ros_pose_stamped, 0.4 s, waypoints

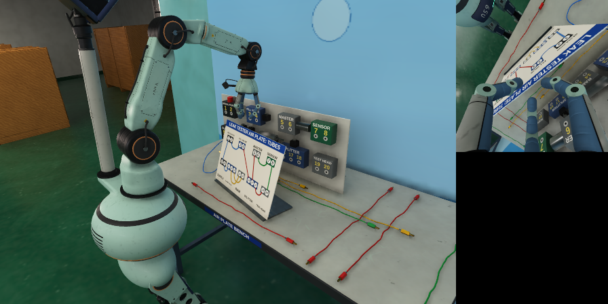R 448 -50 359, -17 0 -99, 98 11 -17, 36, tips 0 -26 147, 22 13 147, -23 13 147. Base. Camera -376 -929 738, 58 71 -41, 75 -66 -7
pose: {position: {x: 0.4484, y: -0.0502, z: 0.3592}, orientation: {x: -0.665, y: -0.742, z: 0.055, w: 0.063}}
gripper: {position: 0.0363}
thumb: {thumb_x: 0.0000, thumb_y: -0.0261, thumb_z: 0.1468}
index: {index_x: 0.0224, index_y: 0.0129, index_z: 0.1470}
middle: {middle_x: -0.0228, middle_y: 0.0133, middle_z: 0.1470}
base: {forward: 0.0000, left: 0.0000, turn_left: 0.000}

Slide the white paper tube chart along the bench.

pose: {position: {x: 0.4585, y: -0.0922, z: 0.3483}, orientation: {x: -0.748, y: -0.649, z: 0.089, w: 0.106}}
gripper: {position: 0.0362}
thumb: {thumb_x: 0.0000, thumb_y: -0.0264, thumb_z: 0.1468}
index: {index_x: 0.0231, index_y: 0.0136, index_z: 0.1470}
middle: {middle_x: -0.0231, middle_y: 0.0136, middle_z: 0.1469}
base: {forward: 0.0001, left: 0.0000, turn_left: 0.000}
